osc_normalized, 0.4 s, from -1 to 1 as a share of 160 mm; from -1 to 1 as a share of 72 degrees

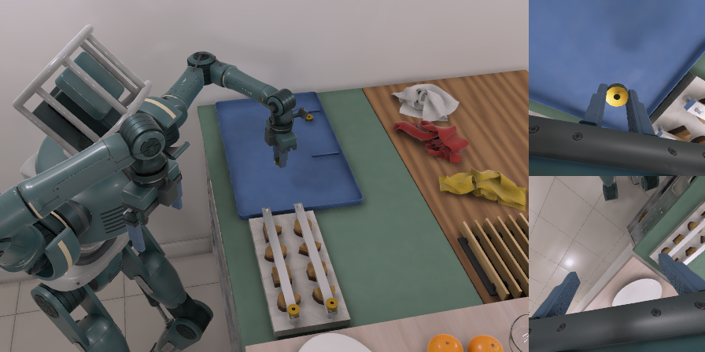R 325 -136 443, 0 0 -100, 0 100 0, 110. L 284 473 114, 0 -1 -100, 81 -59 1, 27. Base. Camera 837 -689 1239, -34 65 -68, 88 47 0

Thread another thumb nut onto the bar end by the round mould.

[0.000, 0.000, 0.000, 0.000, 0.000, 0.000, -1.00, 0.477, -0.422, -0.006, 0.005, -0.001, 0.452, 0.67, 0.000, 0.000, 0.000]
